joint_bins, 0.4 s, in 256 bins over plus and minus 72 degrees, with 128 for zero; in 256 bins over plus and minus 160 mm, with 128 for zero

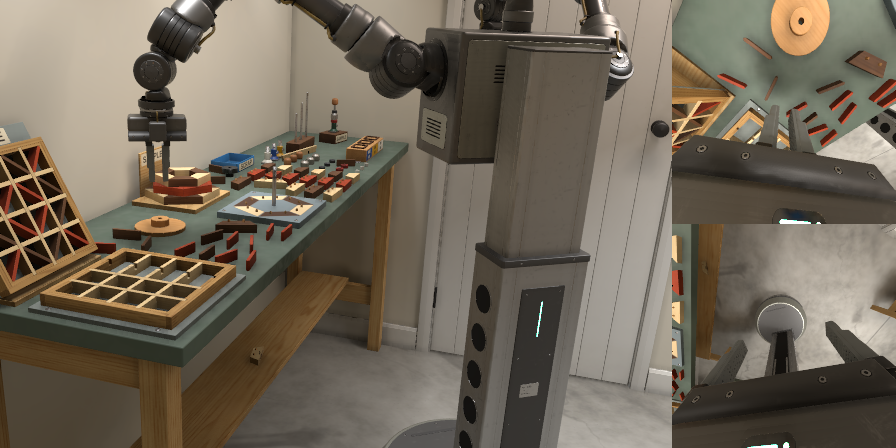R joints 134 21 -99 129 -67 36 -158, 364 -119 304, 0 0 -100, 0 -100 0, 110. L joints -25 132 -91 98 30 31 -77, 95 756 157, 0 0 -100, -5 -100 0, 15. Torso joints 772. Base. Camera -1307 852 505, 90 -31 -30, -31 -95 5

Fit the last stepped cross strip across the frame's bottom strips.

128 128 129 129 128 128 129 255 128 128 127 128 128 128 128 34 128 157 126 114
